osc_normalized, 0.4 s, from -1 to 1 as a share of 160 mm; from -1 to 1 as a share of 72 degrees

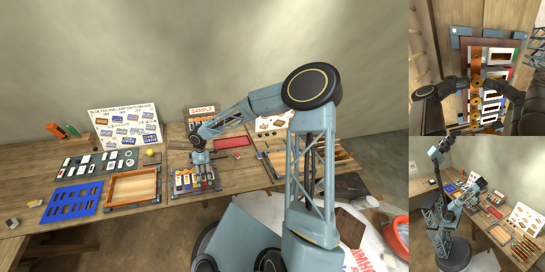R 288 475 55, -16 -16 -97, -68 -69 23, 26, tips 0 -26 158, 30 122 159, 0 23 160, -30 123 159. Base. Head 35 52. Camera 1 254 863, 50 35 -79, 58 -82 0

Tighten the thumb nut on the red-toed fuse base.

[0.000, 0.000, 0.000, 0.000, 0.001, 0.120, 0.66, 0.000, 0.000, 0.000, 0.000, 0.000, 0.000, 0.000, 0.000, 0.000, 0.000, 0.003, -0.008, 0.000, 0.000, 0.000, 0.000, 0.000]
